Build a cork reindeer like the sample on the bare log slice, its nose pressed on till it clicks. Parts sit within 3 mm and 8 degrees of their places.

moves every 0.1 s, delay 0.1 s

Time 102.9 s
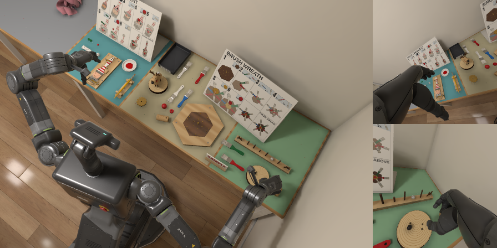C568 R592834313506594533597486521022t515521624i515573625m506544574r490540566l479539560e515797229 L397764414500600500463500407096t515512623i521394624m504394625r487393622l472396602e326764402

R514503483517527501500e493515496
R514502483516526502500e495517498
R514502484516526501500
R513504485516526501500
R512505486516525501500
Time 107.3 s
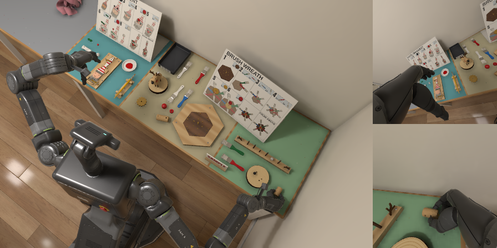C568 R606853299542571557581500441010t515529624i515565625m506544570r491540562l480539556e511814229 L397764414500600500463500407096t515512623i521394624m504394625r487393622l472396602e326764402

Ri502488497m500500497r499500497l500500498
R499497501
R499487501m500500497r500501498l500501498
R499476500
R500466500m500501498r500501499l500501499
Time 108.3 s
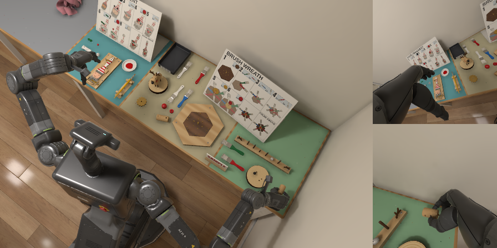C568 R606838299536579549584495446011t515529624i515565625m507545563r490541557l478541551e515805230 L397764414500600500463500407096t515512623i521394624m504394625r487393622l472396602e326764402

R501497505471488506500
R501497505470488507500
R500497505471488507500
R500498505471488506500
R500499505471488506500
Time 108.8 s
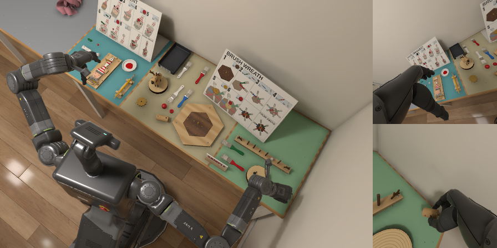C568 R606838299517598504595484474011t515529624i515565625m507545562r490543556l478541551e525797239 L397764414500600500463500407096t515512623i521394624m504394625r487393622l472396602e326764402

R501499506470488506500
R500500506470488506500
R500500505470488506500
R499501504470488507500
R499502504472488506500
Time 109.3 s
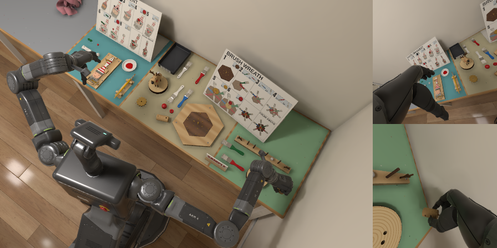C568 R607838300511589456599490503011t515529624i515565625m507545562r490543556l478541551e534794252 L397764414500600500463500407096t515512623i521394624m504394625r487393622l472396602e326764402

R499505504476490505500
R499509503482492504500
R499514501490496502500
R499516499496498501500
R499511499
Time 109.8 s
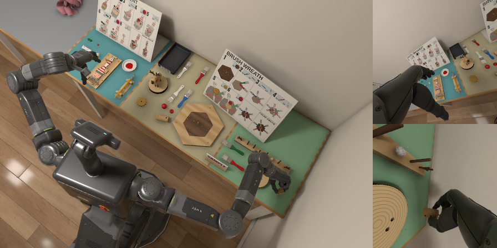C568 R607842301512572432598500518011t515529624i515565625m507545562r490543556l478541551e538794261 L397764414500600500463500407096t515512623i521394624m504394625r487393622l472396602e326764402

hold
hold
hold
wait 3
R499504500501500498500
R498508499502500498500
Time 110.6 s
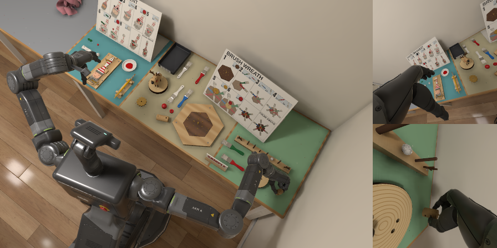C568 R607845300512572432598501519011t515529624i515565625m507545562r490543556l478541551e538794261 L397764414500600500463500407096t515512623i521394624m504394625r487393622l472396602e326764402

R498509499502500498500
R499506500
hold
hold
hold
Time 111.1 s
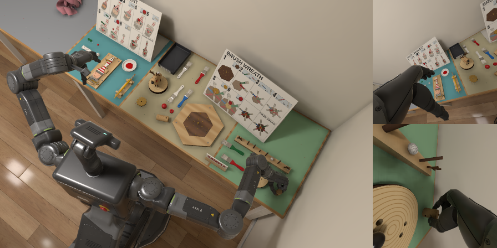C568 R607849301514573433598498519010t515529624i515565625m507545562r490543556l478541551e538794261 L397764414500600500463500407096t515512623i521394624m504394625r487393622l472396602e326764402

Rt502509498i501491498
Rt500503499i500497499
Rt500499500i500501500
Rt500499500i500501500
Rt500498500i500502500
Rt500498500i500502500
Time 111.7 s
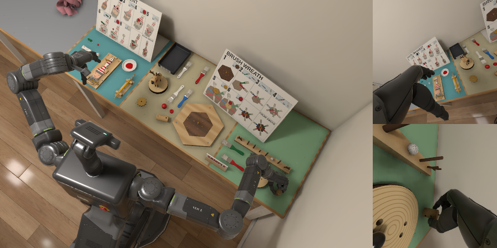C568 R607849300514573433598498519013t514528624i515566626m507545562r490543556l478541551e538794261 L397764414500600500463500407096t515512623i521394624m504394625r487393622l472396602e326764402

Rt500494500i500505500m500499502r500499501l500499501
Rm500499506r500499502l501498503
Rr500498506l500498505
Rm500500506r500499504
Rm500500506
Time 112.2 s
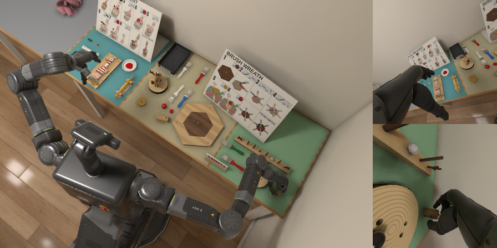C568 R607849300514573433598498519021t514522624i515572626m507544567r490541559l479539554e538794261 L397764414500600500463500407096t515512623i521394624m504394625r487393622l472396602e326764402

Rt501500500r500498503l501500502
Rr500498503
Rm499500502r500499503l501500502
R499497500l500500502
R499491500m500500501r500501501
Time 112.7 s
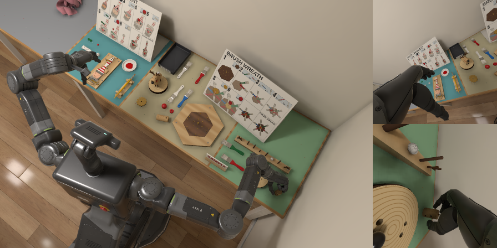C568 R607849300514573433598498519021t515522624i515572626m506544574r490539564l479539558e538794261 L397764414500600500463500407096t515512623i521394624m504394625r487393622l472396602e326764402

R499485500r500501501l500500501
R499483500r500501501
R499484500
R499489500
hold
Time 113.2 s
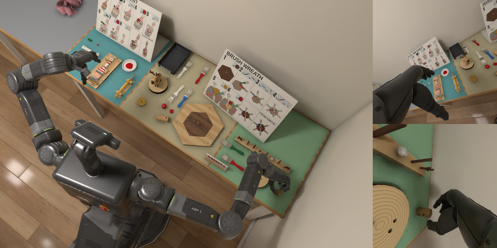C568 R607843301514573433598498519021t515522624i515572626m506544574r490540566l479539559e538794260 L397764414500600500463500407096t515512623i521394624m504394625r487393622l472396602e326764402

hold
hold
R496491501505500501500t500505500i500494500
R493484504511500503500
R488484507520500504500t500505500e492501480
R484491510527499506500t500506499i501492498m500500499
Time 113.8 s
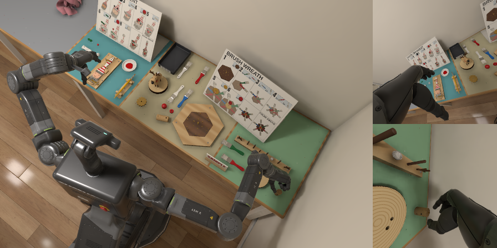C568 R606840302513578438598499518016t515525624i515568626m506544574r490540566l479539559e537793258 L397764414500600500463500407096t515512623i521394624m504394625r487393622l472396602e326764402

R481495510531499507500t500501500i500499500m499500500
R481497510531499507500
R481497511532500507500m500500501
R481498511532500507500e479510471
R481498510532499507500e478514473
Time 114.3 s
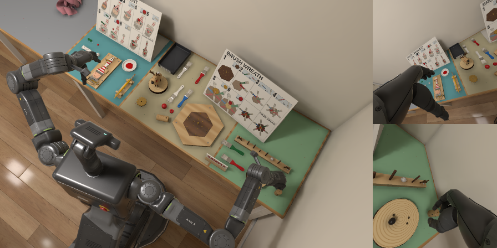C568 R598838308505598479598499520011t515528624i515565626m506544574r490540566l479539559e529795244 L397764414500600500463500407096t515512623i521394624m504394625r487393622l472396602e326764402

R482499510532499507500
R482500510532499507500
R481501511532499507500
R481503511532499507500e476523481
R483505511530499507500e478527486
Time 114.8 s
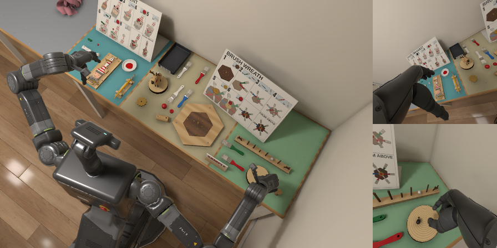C568 R587838316492592539598500521012t515527624i515566626m506544575r490540566l479539559e517802231 L397764414500600500463500407096t515512623i521394624m504394625r487393622l472396602e326764402

R488510508522499505500
R492516505514500503500
R496510503
R498504501
hold
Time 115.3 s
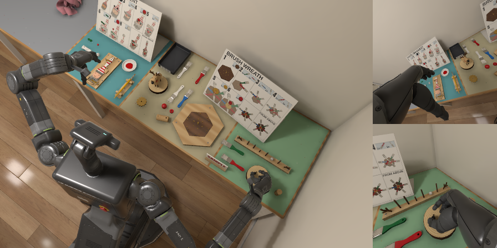C568 R581843321485572568598500521012t515527624i515566626m506544575r490540566l479539559e509812227 L397764414500600500463500407096t515512623i521394624m504394625r487393622l472396602e326764402

hold
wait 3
R499504500
R499510500
R499512500
R499510501
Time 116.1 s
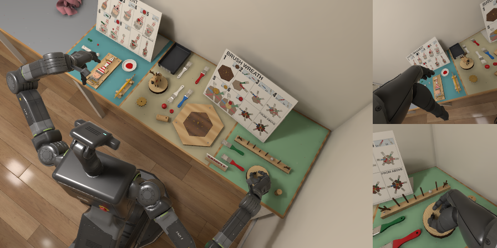C568 R581845321485572567598500522012t515527624i515566626m506544575r490540566l479539559e509812227 L397764414500600500463500407096t515512623i521394624m504394625r487393622l472396602e326764402

R499505501
R499501501
hold
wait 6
R499501501501499500500
R500503501
